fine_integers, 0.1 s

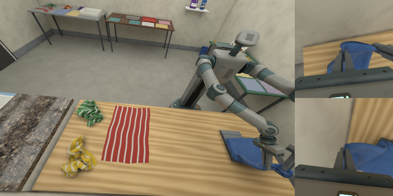R 918 27 1037, 65 25 -72, -74 1 -67, 6. L 920 154 1036, 54 -18 -82, -11 -98 15, 7. Base. Camera 1051 -793 1752, -63 5 -77, -5 99 11
91751,2722,103681,-17835,16285,-4389,637,91959,15441,103618,28441,-911,8516,727,0,0,0

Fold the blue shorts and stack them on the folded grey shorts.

88798,2765,104753,-17804,16282,-4661,509,89053,15589,104670,28340,-951,8895,784,-2,6,1
